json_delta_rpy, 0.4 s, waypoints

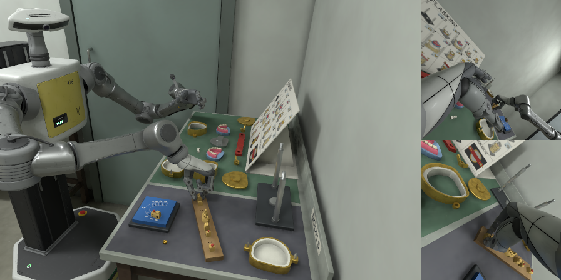R 750 -203 32, 8 -16 -98, 89 46 0, 1, tips 16 37 134, 17 61 136, 6 47 77, -11 44 69. L 570 162 193, 3 -100 -2, -99 -2 -17, 104, tips 9 10 133, 25 -112 135, 7 -113 135, -11 -113 131. Camera 952 -893 587, -22 87 -45, 96 27 4

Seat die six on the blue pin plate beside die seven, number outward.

{"right": {"position": {"x": -0.2, "y": -0.3, "z": 10.1}, "grip": 0.00, "thumb": {"thumb_x": 1.1, "thumb_y": 11.5, "thumb_z": -3.2}, "index": {"index_x": 2.1, "index_y": -11.8, "index_z": -4.0}, "middle": {"middle_x": 0.0, "middle_y": 0.0, "middle_z": -4.1}, "ring": {"ring_x": 0.0, "ring_y": 0.0, "ring_z": -4.5}}, "left": {"position": {"x": -0.1, "y": 0.2, "z": 0.1}, "rotation": {"roll": 0.0, "pitch": -0.1, "yaw": 0.0}}}
